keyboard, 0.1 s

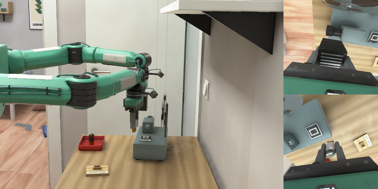R -26 454 1495, 0 100 -1, -30 -1 -95, 26. L 4 414 1735, -1 100 0, -12 0 -99, 58. Base. Camera 1414, 0 21 98, 100 -1 0

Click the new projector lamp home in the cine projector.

R> d13 f1 w12 q3 x26 L> x10
